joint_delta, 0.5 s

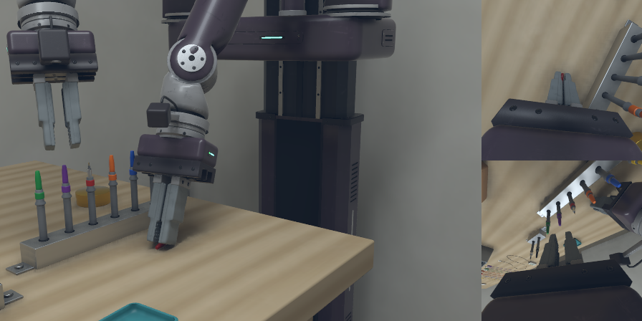R joints -19 60 9 62 24 34 -56, 603 51 145, 20 31 -93, -84 55 0, 17. L joints -12 32 87 30 133 -13 66, 523 129 17, 41 8 -91, 18 -98 0, 6. Torso joints 802. Camera 982 553 251, -81 -54 -22, -55 83 -1

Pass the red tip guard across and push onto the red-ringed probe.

R537513486496557581654535 L519390482648490581409499
